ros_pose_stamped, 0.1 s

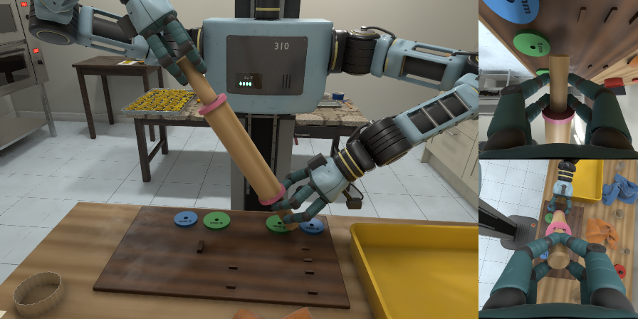R 404 -128 351, 1 54 -84, 99 14 10, 0, tips 20 -3 129, 19 7 130, -19 6 130, -19 -4 129. L 408 42 93, -1 -76 -66, 100 -1 0, 20, tips 19 19 130, 19 -18 131, -19 -18 131, -19 18 130. Base. Camera 943 -13 457, -89 -6 -44, -7 100 1
right_pose: {position: {x: 0.4036, y: -0.1283, z: 0.3507}, orientation: {x: -0.619, y: -0.734, z: -0.218, w: 0.178}}
right_gripper: {position: 0.0000}
right_thumb: {thumb_x: 0.0195, thumb_y: -0.0026, thumb_z: 0.1294}
right_index: {index_x: 0.0186, index_y: 0.0066, index_z: 0.1303}
right_middle: {middle_x: -0.0186, middle_y: 0.0056, middle_z: 0.1297}
right_ring: {ring_x: -0.0186, ring_y: -0.0039, ring_z: 0.1293}
left_pose: {position: {x: 0.4082, y: 0.0420, z: 0.0932}, orientation: {x: 0.647, y: 0.639, z: -0.295, w: 0.293}}
left_gripper: {position: 0.0203}
left_thumb: {thumb_x: 0.0185, thumb_y: 0.0190, thumb_z: 0.1304}
left_index: {index_x: 0.0186, index_y: -0.0175, index_z: 0.1307}
left_middle: {middle_x: -0.0186, middle_y: -0.0176, middle_z: 0.1307}
left_ring: {ring_x: -0.0186, ring_y: 0.0185, ring_z: 0.1302}
base: {forward: 0.0000, left: 0.0000, turn_left: 0.000}

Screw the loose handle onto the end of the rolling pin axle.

right_pose: {position: {x: 0.4029, y: -0.1285, z: 0.3518}, orientation: {x: -0.805, y: -0.521, z: -0.158, w: 0.235}}
right_gripper: {position: 0.0003}
right_thumb: {thumb_x: 0.0185, thumb_y: 0.0241, thumb_z: 0.1105}
right_index: {index_x: 0.0186, index_y: -0.0324, index_z: 0.0973}
right_middle: {middle_x: -0.0186, middle_y: -0.0334, middle_z: 0.0967}
right_ring: {ring_x: -0.0186, ring_y: 0.0338, ring_z: 0.0972}
left_pose: {position: {x: 0.4078, y: 0.0420, z: 0.0942}, orientation: {x: 0.646, y: 0.638, z: -0.298, w: 0.296}}
left_gripper: {position: 0.0053}
left_thumb: {thumb_x: 0.0185, thumb_y: -0.0078, thumb_z: 0.1176}
left_index: {index_x: 0.0186, index_y: 0.0237, index_z: 0.1037}
left_middle: {middle_x: -0.0186, middle_y: 0.0250, middle_z: 0.0997}
left_ring: {ring_x: -0.0186, ring_y: -0.0256, ring_z: 0.0961}
base: {forward: -0.0001, left: -0.0002, turn_left: 0.000}
